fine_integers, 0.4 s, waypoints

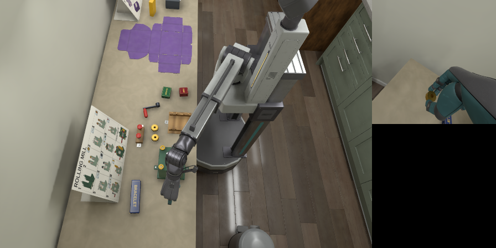R 395 706 170, 0 1 -100, 22 98 1, 18, tips 15 30 122, 24 63 123, 6 63 122, -8 29 64, -17 31 57. Base. Camera 420 961 1370, -7 -47 -88, -100 3 6
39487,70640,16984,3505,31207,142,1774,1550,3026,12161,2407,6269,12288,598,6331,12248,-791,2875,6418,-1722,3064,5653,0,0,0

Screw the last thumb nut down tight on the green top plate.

36957,62249,20606,-3598,31182,90,292,1690,4256,11770,2313,5788,12179,605,5693,12038,-826,2823,6292,-1673,3063,5718,7,8,-1
